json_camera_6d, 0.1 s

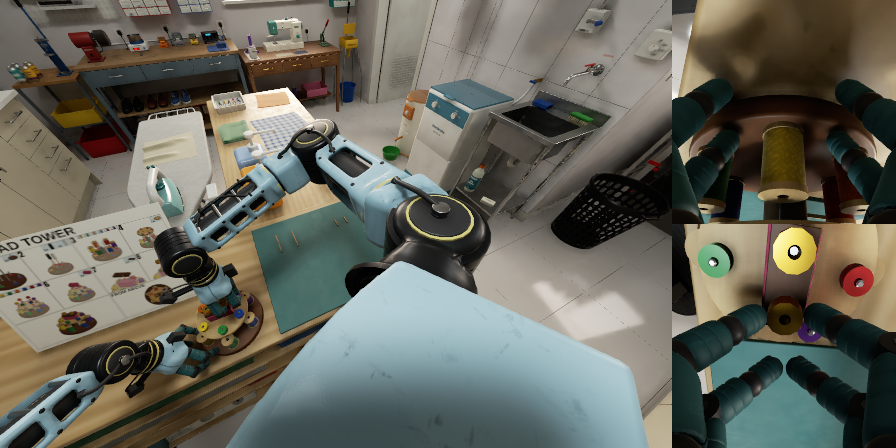R -268 188 560, 0 63 78, -52 -66 54, 20, tips 18 -17 130, 19 19 130, -19 9 128, -19 -9 128. L -353 323 586, 21 38 90, -81 -46 37, 60, tips 19 38 131, 19 -38 131, -19 -38 131, -19 37 131. Base. Head -60 50. Camera 684, 0 -64 -77
{"right": {"position": [-0.268, 0.188, 0.560], "rotation": [-0.853, 0.407, -0.327, -0.522, -0.660, 0.540], "gripper": 0.020, "thumb": [0.018, -0.017, 0.130], "index": [0.019, 0.019, 0.130], "middle": [-0.019, 0.009, 0.128], "ring": [-0.019, -0.009, 0.128]}, "left": {"position": [-0.353, 0.323, 0.586], "rotation": [-0.553, 0.807, -0.208, -0.807, -0.457, 0.375], "gripper": 0.060, "thumb": [0.019, 0.038, 0.131], "index": [0.019, -0.038, 0.131], "middle": [-0.019, -0.038, 0.131], "ring": [-0.019, 0.037, 0.131]}, "base": [0.000, 0.000, 0.000], "head": [-1.041, 0.881]}

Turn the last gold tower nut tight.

{"right": {"position": [-0.273, 0.183, 0.564], "rotation": [-0.609, 0.616, -0.499, -0.793, -0.471, 0.386], "gripper": 0.015, "thumb": [0.018, -0.015, 0.132], "index": [0.019, 0.015, 0.131], "middle": [-0.019, 0.015, 0.131], "ring": [-0.019, -0.015, 0.131]}, "left": {"position": [-0.353, 0.328, 0.590], "rotation": [-0.557, 0.801, -0.219, -0.806, -0.457, 0.375], "gripper": 0.060, "thumb": [0.019, 0.038, 0.131], "index": [0.019, -0.038, 0.131], "middle": [-0.019, -0.032, 0.132], "ring": [-0.019, 0.033, 0.131]}, "base": [0.000, 0.000, 0.000], "head": [-1.040, 0.881]}
